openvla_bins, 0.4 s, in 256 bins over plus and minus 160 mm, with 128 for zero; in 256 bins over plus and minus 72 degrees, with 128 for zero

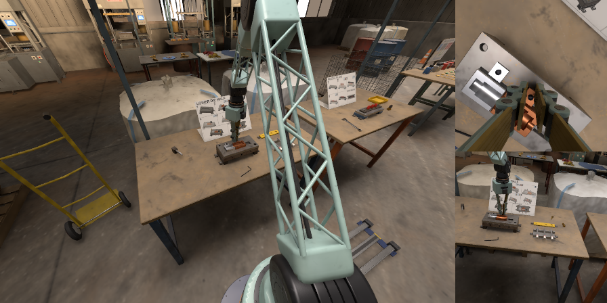R 50 -91 1095, 0 74 67, 55 -56 62, 14. Base. Camera 775, 0 -75 -67

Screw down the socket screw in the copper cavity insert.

130 126 130 127 148 146 0 128 128 128
